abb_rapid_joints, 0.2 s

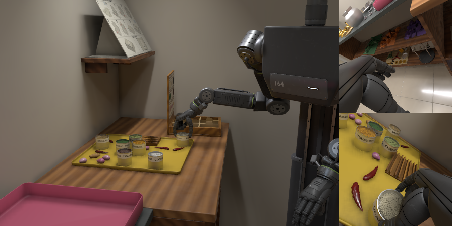R joints -46 -1 64 123 45 -58 7, 122 -522 54, 14 10 -99, 57 -82 0, 35, tips 13 6 105, 13 69 106, 5 37 61, -8 34 53, -18 32 48. L joints -7 54 -58 135 -16 -67 68, 267 150 4, 0 0 -100, -98 18 0, 81, tips 13 10 103, 18 -89 104, 3 -90 105, -11 -90 102, -24 -88 86. Torso joints 832. Base. Camera 1141 583 521, -63 -74 -24, -76 65 0
T_ROB_R: MoveAbsJ [-45.6,-1.2,63.7,122.8,45.2,-57.9,7.1], vmax, fine, tool0;
T_ROB_R: g_MoveTo 34.6;
T_ROB_R: Set_thumb [12.6,5.9,104.8];
T_ROB_R: Set_index [13.0,69.2,105.5];
T_ROB_R: Set_middle [5.2,36.9,60.5];
T_ROB_R: Set_ring [-8.2,33.5,53.4];
T_ROB_R: Set_little [-17.8,32.5,48.5];
T_ROB_L: MoveAbsJ [-6.9,53.6,-58.5,134.9,-15.8,-66.6,67.7], vmax, fine, tool0;
T_ROB_L: g_MoveTo 80.6;
T_ROB_L: Set_thumb [12.6,10.3,103.3];
T_ROB_L: Set_index [17.7,-89.0,104.3];
T_ROB_L: Set_middle [3.3,-89.5,105.3];
T_ROB_L: Set_ring [-10.6,-90.1,102.1];
T_ROB_L: Set_little [-23.7,-87.9,85.7];
Set_torso [832.0];
Set_base [0.0,0.0,0.0];

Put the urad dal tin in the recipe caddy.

T_ROB_R: MoveAbsJ [-45.8,-1.1,63.9,123.2,45.4,-58.2,7.3], vmax, fine, tool0;
T_ROB_R: g_MoveTo 19.6;
T_ROB_R: Set_thumb [13.5,21.7,103.8];
T_ROB_R: Set_index [13.9,54.5,103.6];
T_ROB_R: Set_middle [5.2,36.9,57.0];
T_ROB_R: Set_ring [-8.2,33.5,50.9];
T_ROB_R: Set_little [-16.6,32.5,46.1];
Set_base [0.0,0.1,0.0];
